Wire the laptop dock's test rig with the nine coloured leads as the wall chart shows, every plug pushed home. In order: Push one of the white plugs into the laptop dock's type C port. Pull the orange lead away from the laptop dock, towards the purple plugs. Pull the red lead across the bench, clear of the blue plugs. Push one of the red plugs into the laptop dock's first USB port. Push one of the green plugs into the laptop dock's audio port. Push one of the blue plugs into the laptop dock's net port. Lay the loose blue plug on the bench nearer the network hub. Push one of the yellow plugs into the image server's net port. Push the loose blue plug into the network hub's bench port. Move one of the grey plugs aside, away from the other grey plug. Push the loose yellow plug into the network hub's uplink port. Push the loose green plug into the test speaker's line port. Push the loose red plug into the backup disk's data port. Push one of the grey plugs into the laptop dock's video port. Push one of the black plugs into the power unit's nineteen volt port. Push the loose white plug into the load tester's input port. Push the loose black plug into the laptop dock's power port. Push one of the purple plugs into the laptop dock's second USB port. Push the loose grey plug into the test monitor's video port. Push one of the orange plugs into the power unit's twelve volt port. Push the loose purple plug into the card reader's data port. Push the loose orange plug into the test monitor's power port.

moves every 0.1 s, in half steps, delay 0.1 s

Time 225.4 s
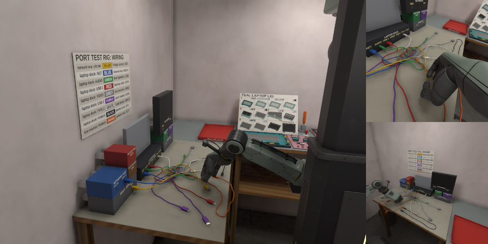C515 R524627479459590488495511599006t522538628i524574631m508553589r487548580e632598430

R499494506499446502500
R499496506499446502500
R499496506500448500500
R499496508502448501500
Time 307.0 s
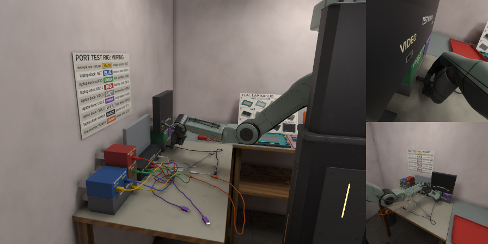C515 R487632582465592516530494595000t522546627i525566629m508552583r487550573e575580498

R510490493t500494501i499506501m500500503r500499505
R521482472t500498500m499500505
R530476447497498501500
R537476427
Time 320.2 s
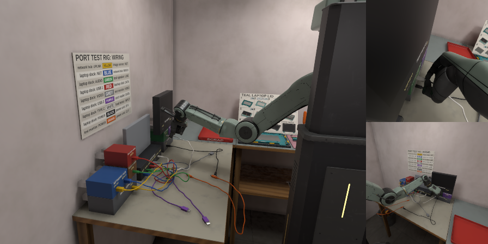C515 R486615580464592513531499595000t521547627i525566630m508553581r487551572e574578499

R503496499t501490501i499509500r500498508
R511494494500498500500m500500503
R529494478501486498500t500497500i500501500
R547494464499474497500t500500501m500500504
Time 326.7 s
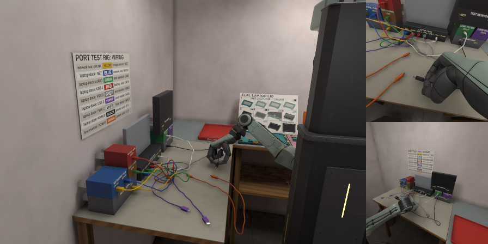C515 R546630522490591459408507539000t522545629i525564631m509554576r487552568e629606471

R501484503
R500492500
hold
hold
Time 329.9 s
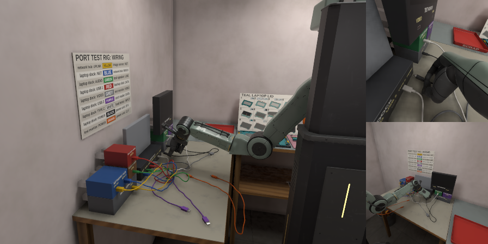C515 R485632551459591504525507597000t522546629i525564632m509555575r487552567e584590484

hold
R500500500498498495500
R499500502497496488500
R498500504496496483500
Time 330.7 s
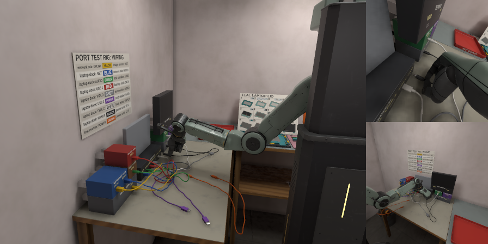C515 R485632551472596500523507597000t522546629i525564632m509555575r487552567e577585487

hold
hold
R498500499500498500500
R496500500
R493500501
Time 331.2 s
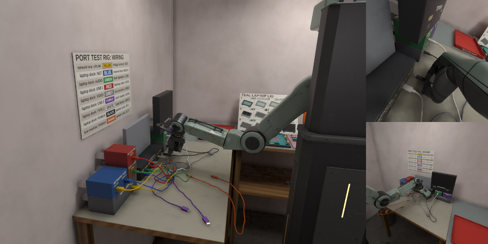C515 R485632551472596500522507597000t522546629i525564632m509555575r487552567e577585487

R488500501
R486500502
R485498504
hold
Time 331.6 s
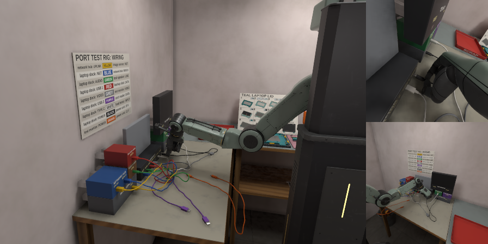C515 R482632552472596499522507597000t522546629i525564632m509555575r487552567e575583488

Ri502493496m500499501
Rt502507496i502492495
Rt502508496i502491495
Rt502510495i501490494
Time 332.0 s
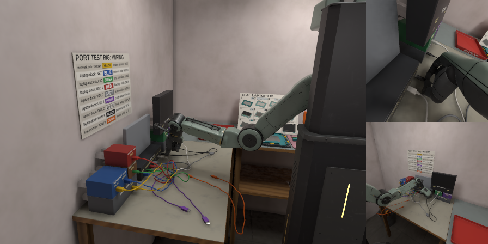C515 R482632552472596500522507597000t521546629i526564632m509554576r487552567e574583488

R496500498500500504500t502511494i501489493
R498498499501500507500t503511494
R500498500502502510500
R500498500503502512500
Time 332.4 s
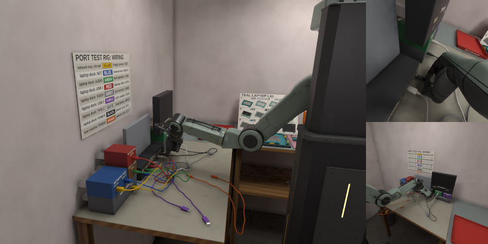C515 R482632552469595500522507597000t521546629i525564632m509554576r487552567e576584488

R498498499502500510500
R498498499501500507500
hold
hold
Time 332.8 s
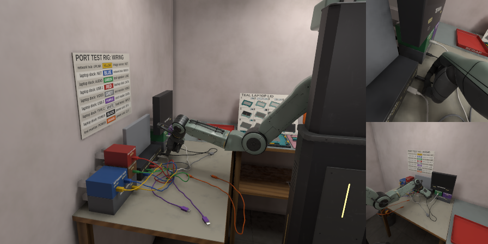C515 R482632552462593502522507597000t521546629i525564632m509554576r487552567e579586487

R491498500t503513493i503487492
R485496500t504520488i504480486m500500501r500499501
R480494500t505524485i505477483
R478494501t505524484m499500500
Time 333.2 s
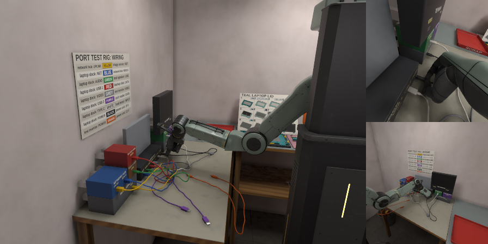C515 R481632552463593502523507597000t521546629i525564632m509554577r487551568e578585487

R478496501501498503500i505476482m500500499r500501499
R485498500
hold
hold
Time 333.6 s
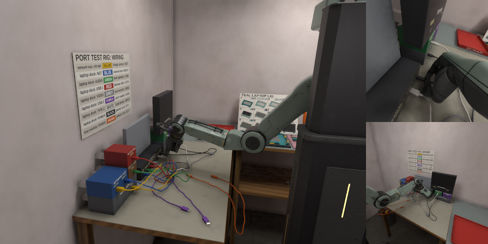C515 R480632552462593502523507597000t521547629i525565632m508554576r487552567e577585487

R494500499t505521486i505479484m500500501r500499501
R500500500500500500500t503510492i502490491m500499506r500498505
R503500499t502497499i500504497m499501509r500500508
Rt501492500i499509499m499499511r500498509
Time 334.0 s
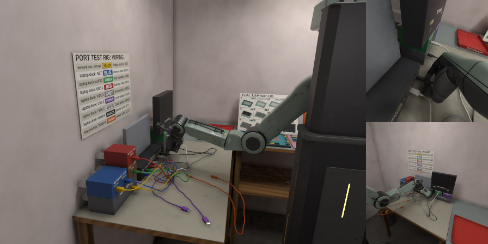C515 R480632552462593502523507597000t521546628i525565631m509553580r487550571e578585487

R506494496500498500500t501491501i499510500r500498507
R510486491500494500500t500494501i499506501m500499504
R519476476501480498500
R528466456501466498500r500500501
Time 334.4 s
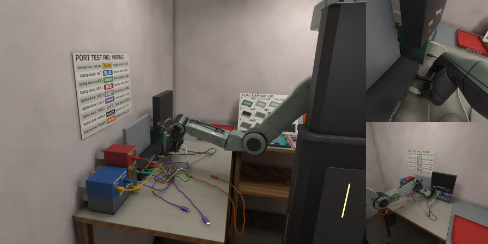C515 R482629549463593499516507599006t522538629i524574631m508552589r487548579e581588485

R532462438501456498500t500501500
R533462425503448497500t500501500
R533468420503444497500
R531474420501444498500
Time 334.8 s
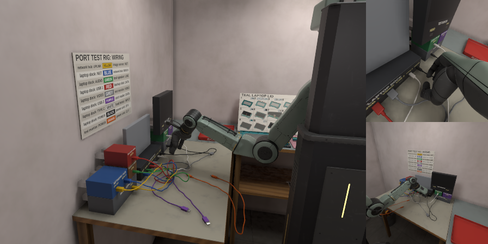C515 R489621536466593490484504599006t522539629i524574631m508552589r487548580e594596480

R529478419500444500500
R528480416500442500500
R525482417500442500500
R524486416498442499500
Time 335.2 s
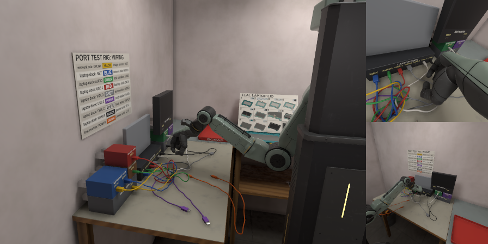C515 R495616517473594479445503583005t522539629i524574631m508552589r487549580e604600476

R522490416498442499500
R519492417497440501500
R517496416496440500500
R515498417496442500500
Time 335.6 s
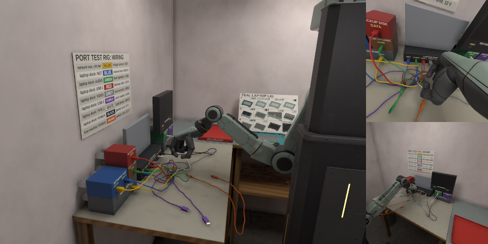C515 R500614499485594470414503551005t522539629i524574631m508552589r487549580e607602474

R510500417496442500500
R508504418496440500500
R502506420496440498500
R500510421495440498500
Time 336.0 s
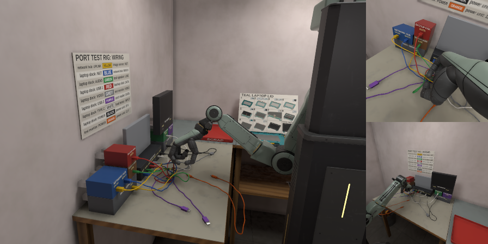C515 R503615478502594465400503504005t522539629i524574631m508552589r487549580e604601474

R498514420495440498500
R494518423495442498500
R487522425495442496500
R484526427495442496500
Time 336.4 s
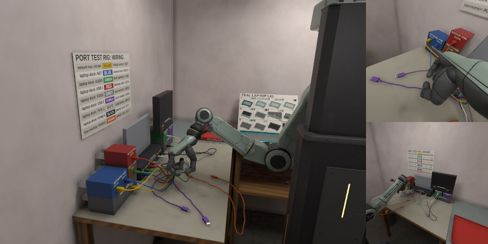C515 R503618463517593466406505465005t522539629i524574631m508552589r487549580e594597474

R479532429495444496500
R476536435495446496500
R479534449497456497500
R480530465499470497500
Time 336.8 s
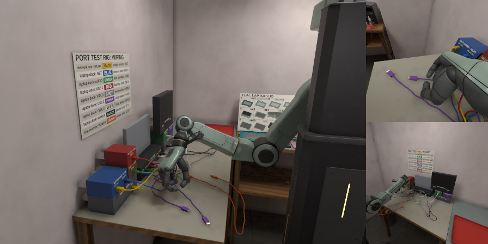C515 R498626448535591476432507427005t522539629i524574631m508552589r487549580e580590473

R489522480498484499500
R497510492500494500500
R499504497
hold
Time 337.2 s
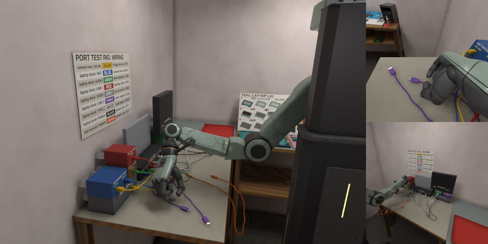C515 R497629445537590479438507422005t522539629i524574631m508552589r487549580e575587472

hold
R505506498
R510514493
R513520490499500502500
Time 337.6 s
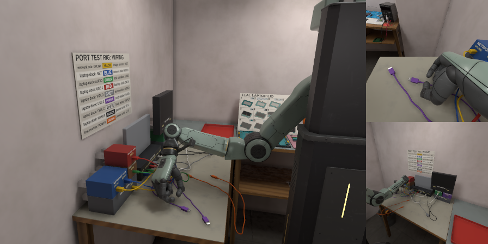C515 R498630445537590478437507422005t522539629i524574631m508552589r487549580e577588471

R513524490
R512524492
R510520493
R506512496
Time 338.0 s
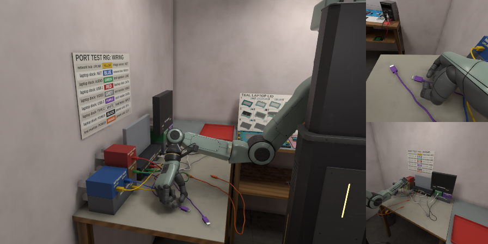C515 R500636443536591478437506422005t522539629i524574631m508552589r487549580e580590470

R505506498
R503504499
hold
hold
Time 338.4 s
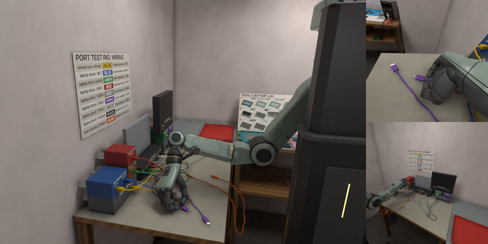C515 R501637442536591478437506422005t522539629i524574630m508552589r487549580e580590470

Rt500501500i500499501
Rt500504500i501495501
Ri501495500
Rt500504500i500495500
Rt500503500i500495500
Rt500503500i500495500
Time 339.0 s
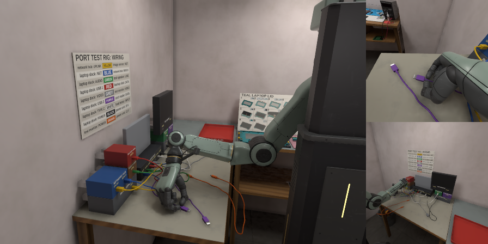C515 R501637442536591478437506422000t522544629i524568631m508552589r487549580e580590470

Rt500504500i501495500
Rt500504500i501496500
R500500500t500500499i500499499
Rt500503497i500496497m500500499r500500499
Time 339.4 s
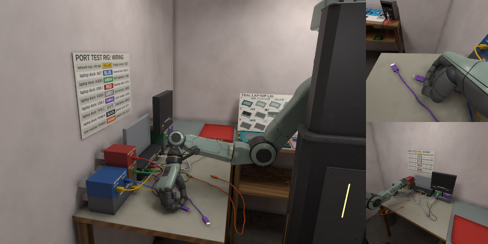C515 R501637442536591478437506422000t522546630i525565632m508552589r487549580e580590470

Rm500500497r500500497
Rt501504498i501496498m500500496r500500496
Rm500500496r500500496
Rm500500496r500500497
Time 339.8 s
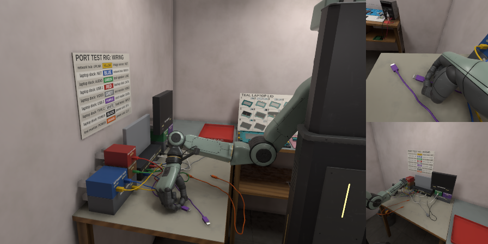C515 R501637442536591478437506422000t523546628i525564631m508552586r487549576e580590470

Rm500500496r500500497
R500494500m500500496r500500497
R500488500m500500496r500501497
R500480500m500500496r500501497
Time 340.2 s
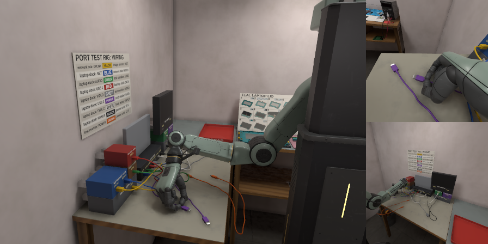C515 R501636442536591478437506422000t523546628i525564631m508552581r487549572e580590470

R502476501
R500472500t500504498m500501498r500501497
R500472500
R500478500
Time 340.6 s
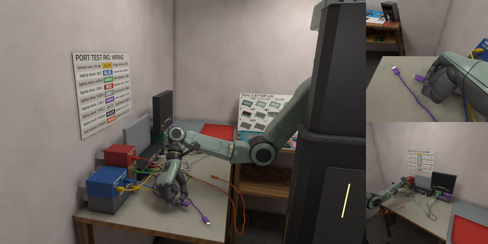C515 R501630442536591478437506422000t522546628i525564631m508553577r487550568e580590470

R501486498m500501499r500501499
R500492500
R500496500
hold
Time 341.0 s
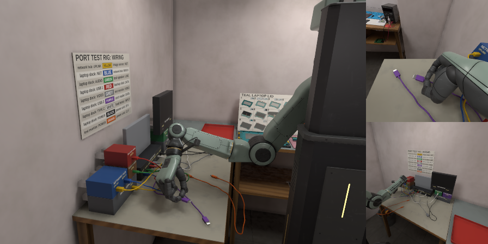C515 R501628442536591478437506422000t522546628i525564631m508554576r487551567e580590470

hold
R509498495
R519494487499502497500
R534490473496504494500
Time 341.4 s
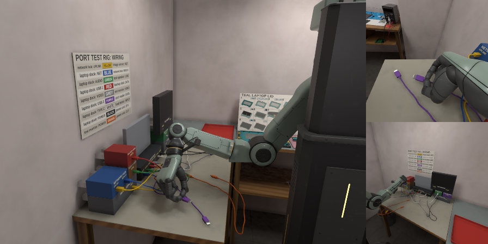C515 R503627441537590478437507423000t522546628i525564631m508554576r487551567e581591470

R547486464494506493500
R554484461494506493500t501505498i501495498
R557482460494506493500t501506498i501494497
R554480461493506490500t501507497i501493496
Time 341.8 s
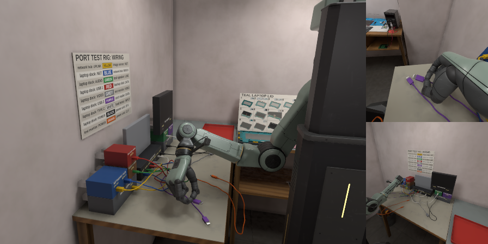C515 R514624432540587472434507426000t523546629i525564631m508554576r487551567e591596467

R552478462492504488500t501508496
R551470463489504486500t501509495i502491495
R549464467485504485500t501510495
R549460469483504484500i502490494
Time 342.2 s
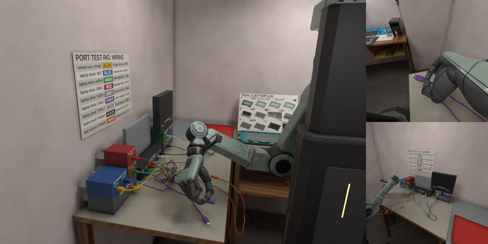C515 R526617424546581464431507428000t523546629i526564631m508554576r487551567e598599465

R550458472484502482500
R550458472484502482500
R549460469484502482500
R545462472485502485500
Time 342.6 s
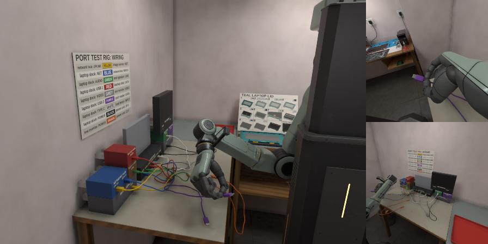C515 R539606416556569453431507428000t522546629i527564631m508554576r487551567e604601464

R542466475487502485500
R533470480488502488500
R527478483489502491500
R518486488492502492500t502508496i500492495
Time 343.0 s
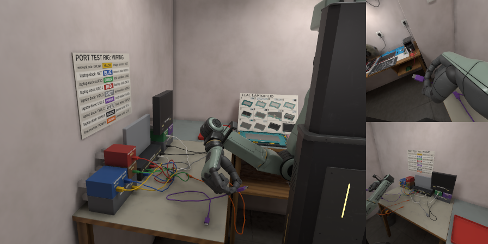C515 R545600411559561447430507429000t522546629i527564631m508554576r487551567e608603464

R510490493t501505497i499494496
Rt501504498i498495497
R503500499i499495497
R502500501498500499500
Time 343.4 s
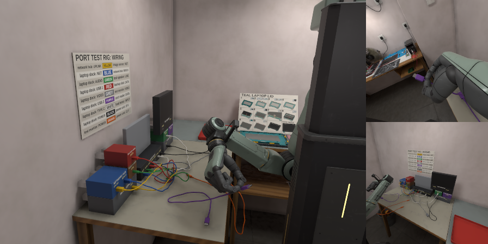C515 R547599411560559446430507429000t522546629i525564631m508554576r487551567e609603463

R500500500
hold
hold
R498500504502502501500
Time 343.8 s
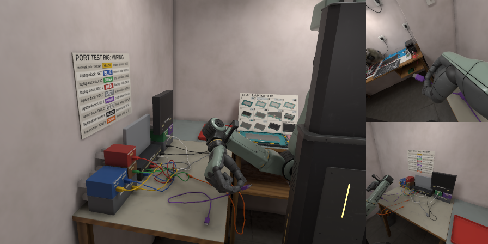C515 R546599411560558446430507429000t522546629i525564631m508554576r487551567e609603464

R494500515502508501500
R481508542504524502500
R467514571507540505500
R460516587508550506500t501505498
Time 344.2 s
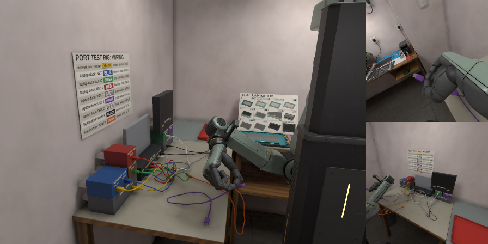C515 R542601419549561438418507443000t522546629i525564631m508554576r487551567e614604465

R458516591509554504500t501506497i501494496
R459516589511554505500t501507496i501493496
R459516589512554503500t502508496i502492495
R458514591513554501500t502509496i502491495
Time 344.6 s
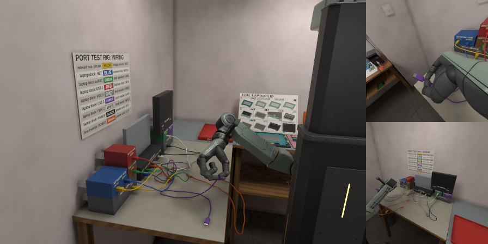C515 R530605441516568428401508486000t522546629i525564631m508554576r487551567e623605466

R458514591513554501500t502510495i502490494
R456514590513554501500
R456514590513554499500
R457514588514556498500
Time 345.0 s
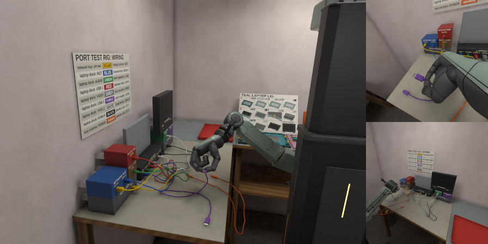C515 R521608459491573432403508522000t522546629i525564631m508554576r487551567e627606466

R457514588514556498500
R458514586512556497500
R458516586513556495500
R456518585512556492500
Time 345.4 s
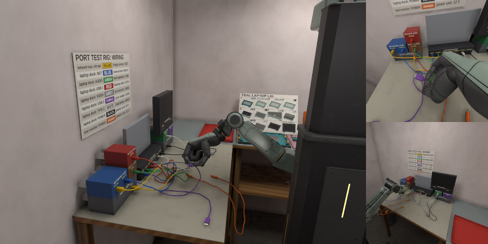C515 R511611479469579448420508560000t522546629i525564631m508554576r487551567e626606466

R455518583512556492500
R455520583510556491500
R456522581510556491500
R456524581509556489500
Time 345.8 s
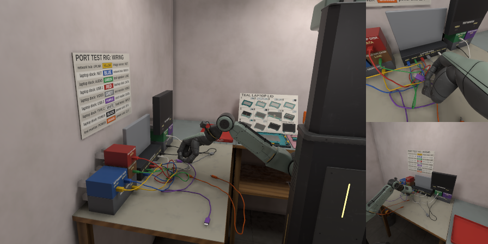C515 R500616498457585469452508588000t522546629i525564631m508554576r487551567e617605468

R456526581507556488500
R454528580507556488500
R454530576506554487500
R457532568504550486500
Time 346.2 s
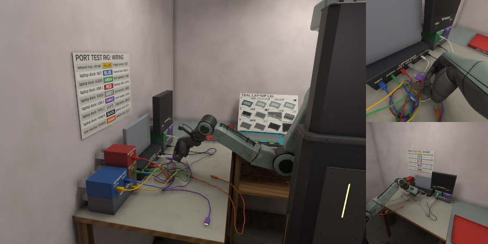C515 R491623517457590490492507599000t522546629i525564631m508554576r487551567e600600472

R460532561503546488500
R461530553502540490500
R465528544501534492500
R473520532502524495500
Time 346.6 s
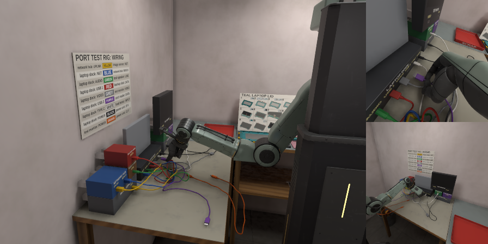C515 R483631530463593503523507597000t522546629i525564631m508554576r487551567e583591476

R485508515
R494502504501504498500
Rt502509496i502491495
Rt501506497i501494496
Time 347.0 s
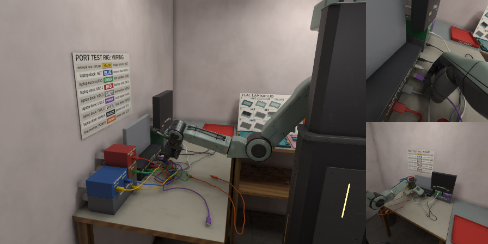C515 R481632532465593505528505596000t522546629i525564631m508554576r487551567e579588477

Rt501505498i501495497
hold
hold
hold
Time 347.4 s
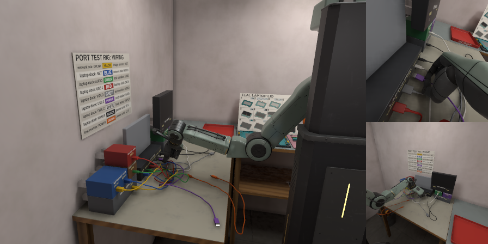C515 R481632532465593505528505596000t522546629i525564631m508554576r487551567e579589477

hold
hold
hold
R502500501495496498500
